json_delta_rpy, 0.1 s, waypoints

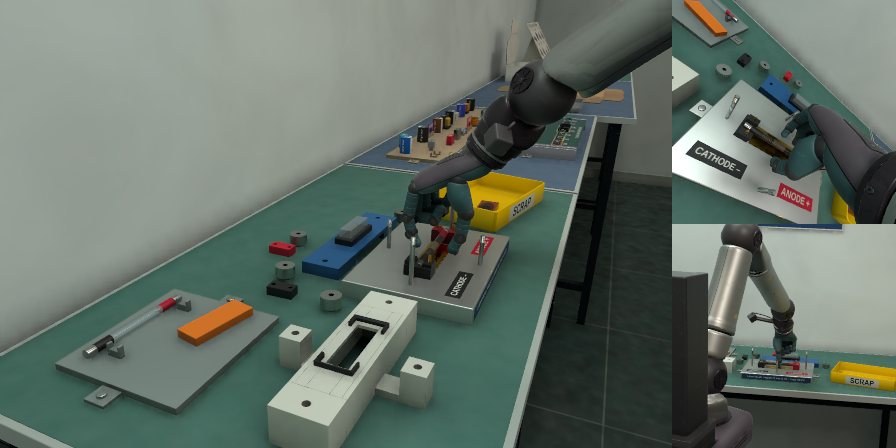R 582 -32 45, 0 0 -100, 98 19 0, 23, tips 15 21 124, 15 72 125, 6 44 74, -10 40 66, -22 39 60. Camera 269 613 346, 56 -75 -36, -80 -60 0

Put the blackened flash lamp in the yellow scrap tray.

{"arm": {"position": {"x": -0.4, "y": 0.1, "z": 0.0}, "rotation": {"roll": -0.1, "pitch": 0.0, "yaw": 0.0}, "grip": 0.20, "thumb": {"thumb_x": -0.1, "thumb_y": 2.2, "thumb_z": 0.0}, "index": {"index_x": 0.0, "index_y": -4.0, "index_z": 0.0}, "middle": {"middle_x": 0.0, "middle_y": -0.7, "middle_z": -0.4}, "ring": {"ring_x": -0.1, "ring_y": 0.0, "ring_z": 0.0}, "little": {"little_x": 0.3, "little_y": -0.1, "little_z": 0.0}}}
